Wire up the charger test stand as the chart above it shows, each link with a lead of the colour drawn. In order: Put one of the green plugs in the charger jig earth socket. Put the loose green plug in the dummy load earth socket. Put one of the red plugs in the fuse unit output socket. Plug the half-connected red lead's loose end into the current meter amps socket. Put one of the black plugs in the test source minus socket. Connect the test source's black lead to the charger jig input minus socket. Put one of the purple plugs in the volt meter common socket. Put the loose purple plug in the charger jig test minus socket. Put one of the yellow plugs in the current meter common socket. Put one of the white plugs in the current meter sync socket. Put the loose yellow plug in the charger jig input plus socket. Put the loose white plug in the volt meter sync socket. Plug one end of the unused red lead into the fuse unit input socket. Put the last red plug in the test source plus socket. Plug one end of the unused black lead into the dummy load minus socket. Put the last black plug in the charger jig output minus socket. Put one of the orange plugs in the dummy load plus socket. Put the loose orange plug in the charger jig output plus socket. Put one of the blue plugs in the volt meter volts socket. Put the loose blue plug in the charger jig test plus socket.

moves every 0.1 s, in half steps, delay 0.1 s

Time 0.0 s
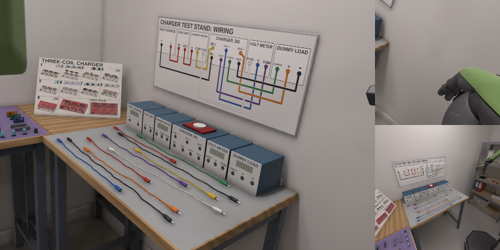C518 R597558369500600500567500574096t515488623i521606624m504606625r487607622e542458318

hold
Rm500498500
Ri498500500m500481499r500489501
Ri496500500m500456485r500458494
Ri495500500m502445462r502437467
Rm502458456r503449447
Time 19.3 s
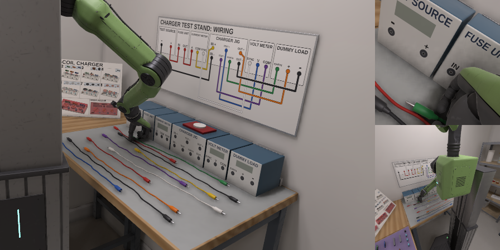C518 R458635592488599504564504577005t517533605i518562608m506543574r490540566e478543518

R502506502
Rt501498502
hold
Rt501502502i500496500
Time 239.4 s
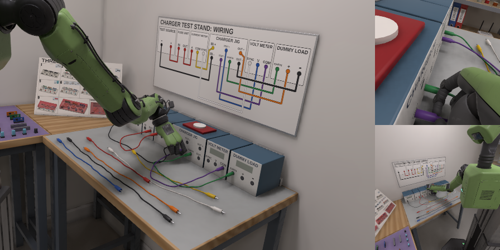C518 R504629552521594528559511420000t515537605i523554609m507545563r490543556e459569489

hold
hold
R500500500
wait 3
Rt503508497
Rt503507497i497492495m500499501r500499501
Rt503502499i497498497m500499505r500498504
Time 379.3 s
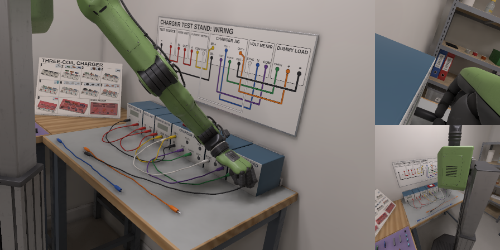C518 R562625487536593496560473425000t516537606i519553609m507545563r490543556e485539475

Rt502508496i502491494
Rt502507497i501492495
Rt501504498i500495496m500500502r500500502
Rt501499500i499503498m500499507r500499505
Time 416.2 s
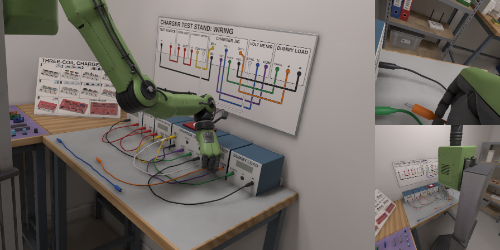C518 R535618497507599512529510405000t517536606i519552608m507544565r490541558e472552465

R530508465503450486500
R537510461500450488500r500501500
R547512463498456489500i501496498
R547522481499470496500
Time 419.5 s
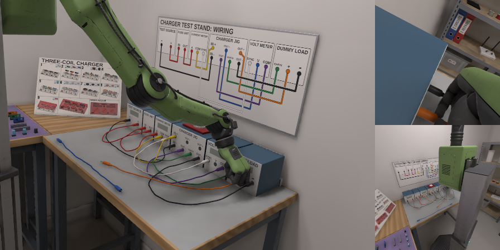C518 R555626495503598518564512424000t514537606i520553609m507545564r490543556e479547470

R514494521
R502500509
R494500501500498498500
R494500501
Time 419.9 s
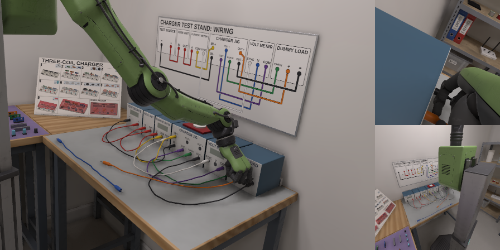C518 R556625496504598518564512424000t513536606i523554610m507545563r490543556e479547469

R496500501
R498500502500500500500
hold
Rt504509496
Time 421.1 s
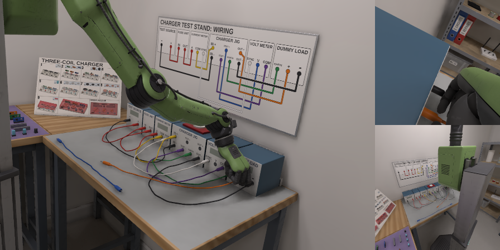C518 R555625496504598518565511425006t518531606i518562607m506543574r490540566e478547468

R498480491496500497500
R493462486495498495500
R477454483491492492500
R456458485491482492500
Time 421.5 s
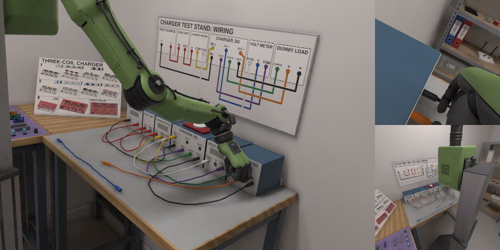C518 R553619494507599515567506426007t518531606i518562608m506543574r490540566e477548460

R432478492493466494500
R416498499496452499500
R405512505498444502500
R405514507497442504500
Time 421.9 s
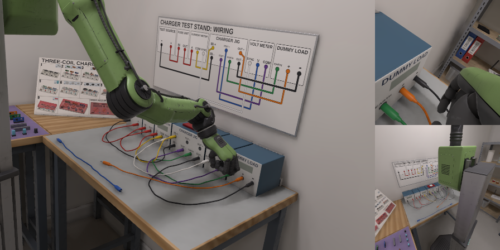C518 R537617492505599513586502449007t518531606i518562608m506543574r490540566e468549442

R403516504497442505500
R406516501497444505500
R409514493497444504500
R413512488495444503500
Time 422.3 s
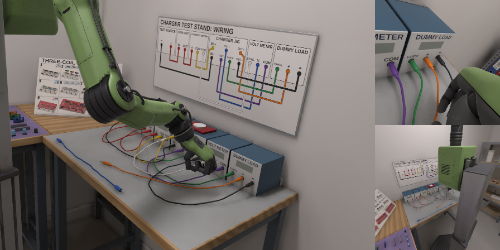C518 R518619492497599511599504487007t518531606i518562608m506543574r490540566e460547428

R413514484495444503500
R413520484497444504500
R407524485502444502500
R401524486506444501500
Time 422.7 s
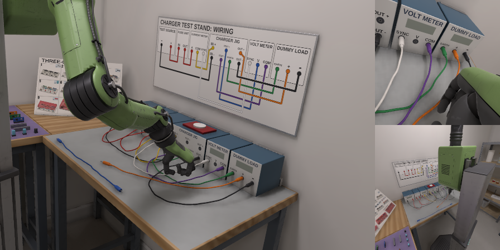C518 R501623488492599507596506526007t518531606i518562608m506543574r490540566e452542417

R395522486510446500500
R393518486514450501500
R403510486516458499500
R419502487517468497500
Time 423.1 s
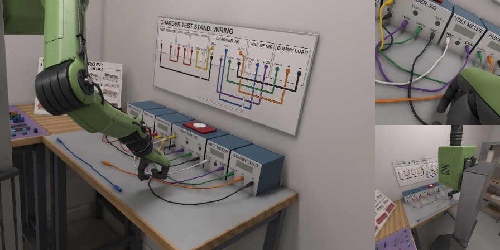C518 R480626486490599512581501559007t518531606i518562608m506543574r490540566e442538409

R451498492511482498500
hold
hold
R500500498500500500500
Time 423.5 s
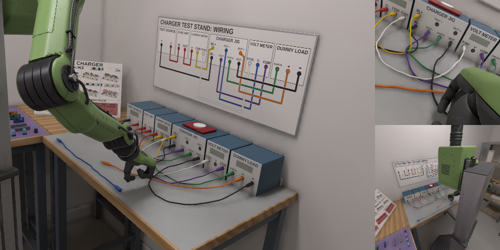C518 R474626485489598516576498565007t518531606i518562608m506543574r490540566e438537407

hold
hold
B500500501
B500500508
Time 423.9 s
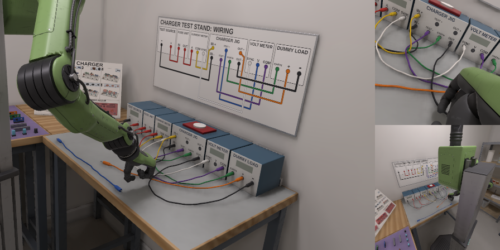C518 R474626485489598516576498565007t518531606i518562608m506543574r490540566e438536406

B500500522
R500498502 B500500539
B500500553
B500500564
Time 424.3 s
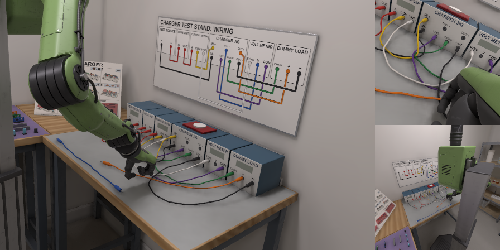C518 R473626494488598515569498572007t518531606i518562608m506543574r490540566e444536412

R500500502 B500500572
B500500576
B500500576
B500500573
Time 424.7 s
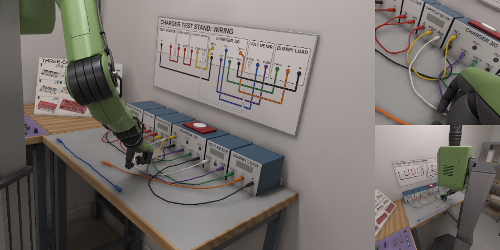C518 R467626513485598512553498585007t518531606i518562608m506543574r490540566e457536427

B500500566
B500500555
B500500542
B500500526
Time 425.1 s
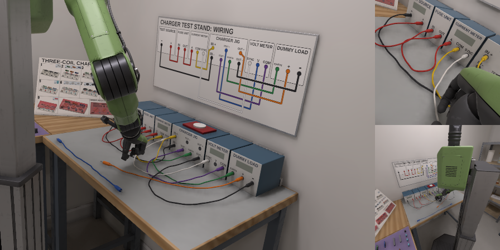C518 R460626527483598509538498592007t518531606i518562608m506543574r490540566e464536440

R500500498 B500500511
hold
hold
hold
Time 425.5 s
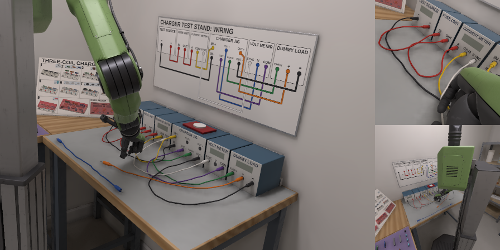C518 R459626528483598509536498593007t518531606i518562608m506543574r490540566e464536442

R500500500
hold
hold
R486506491501504504500
R470514479502508511500
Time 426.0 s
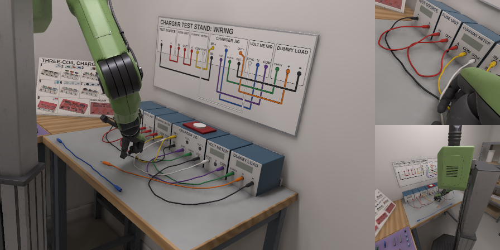C518 R458626528482598509537498593007t518531606i518563608m506543574r490540566e464537441

R457522473503512515500
R453526472505512515500
R458528475505512513500
R467528481504510511500
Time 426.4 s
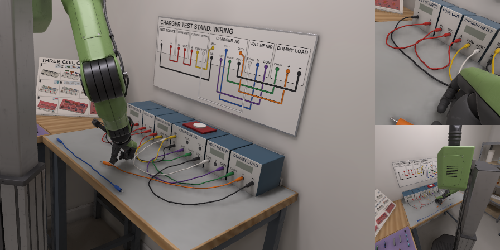C518 R449632523473595514545500589007t518531606i518562608m506543574r490540566e454539438

R480524488
R489518494502504502500
R495510497
hold
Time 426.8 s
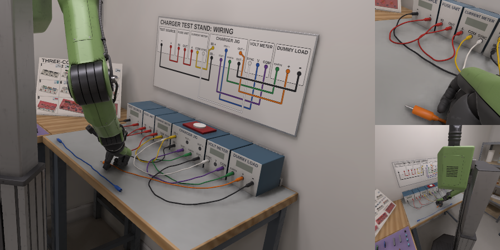C518 R446635521471594516548500588006t518532605i518562607m506543574r490540566e449541438

Ri500500501
Rt500500501
Rt499503501i500497501
Rt499504501i500496501
Rt500504501i501495501
Ri501495500
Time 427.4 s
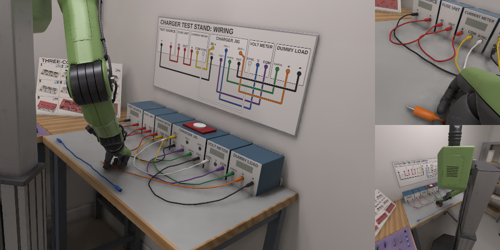C518 R446635521471594516548500588001t518535606i518559608m507543574r490540566e449541438

Ri501495500
Rt500502500i500495500
Rt499497500i500495500
Rt500499499i500499499
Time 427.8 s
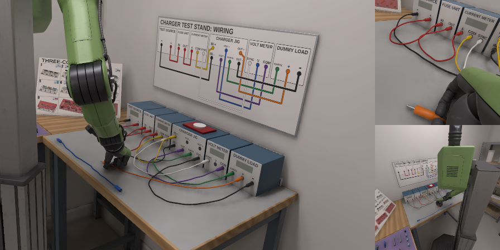C518 R446635521471594516548500588000t518536606i519554608m507543574r490540566e449541437

Rt500504498i501496497m500500498r500500498
Rt500508497i501494496m500500497r500500497
R500500498t500508497m500500497
R502482500500498500500m500500497r500500497
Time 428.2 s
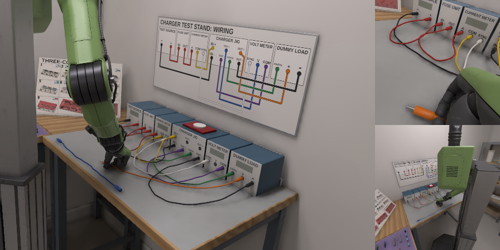C518 R446635521471594516548500588000t518537605i519553607m507543571r490540563e449541437

R502462500500498502500i501494497m500500497r500500497
R500446502499498504500t501504498i501496498m500500497
R500442502499498504500t500502499i500497499m500500497r500500497
R498460500m500500497
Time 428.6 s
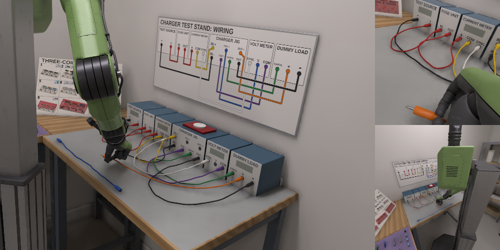C518 R446626522469594515546501589000t518537605i519553607m507543568r490540560e455536435

Rm500500497r500501498
R500498500500500500500t500503499m500501498
hold
R502500500
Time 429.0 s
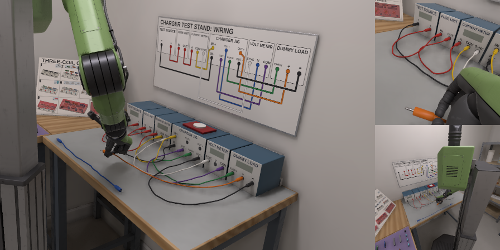C518 R446624521468594514546502589000t518536606i519553607m507544565r490541558e456534434

R507502504492508500500
R519502508484518501500
R530498512475528501500
R541496517471538500500
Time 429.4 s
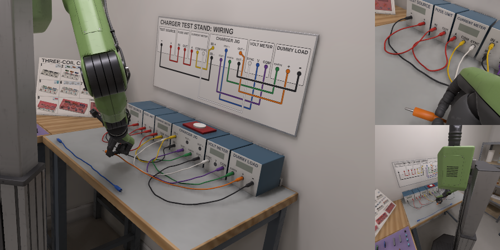C518 R449624522469595508555511583000t518536606i519553608m507544565r490541558e459535437

R549492520473546501500
R552486523478552499500
R554484527484556499500r500501500
R554484534490558498500t501504499
